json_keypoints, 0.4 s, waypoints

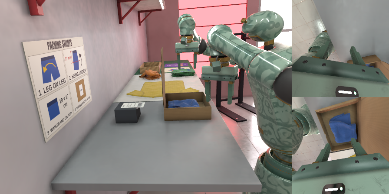R 507 -94 244, 1 1 -100, 100 2 1, 66. L 418 265 182, 0 1 -100, 87 -50 -1, 66. Base. Camera 570 1032 435, 13 -95 -29, -99 -12 -7
{"right": {"points": [506.4, -94.8, 363.8, 464.4, -94.9, 243.5, 550.0, -93.2, 244.2]}, "left": {"points": [418.5, 264.6, 301.7, 455.2, 243.9, 181.4, 381.1, 286.8, 181.9]}, "base": [0.0, 0.0, 0.000]}

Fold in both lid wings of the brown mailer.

{"right": {"points": [508.7, -72.3, 364.3, 466.8, -72.1, 243.9, 552.4, -70.7, 244.6]}, "left": {"points": [418.8, 265.0, 301.5, 455.5, 244.3, 181.3, 381.4, 287.1, 181.7]}, "base": [-2.6, -23.3, 0.005]}
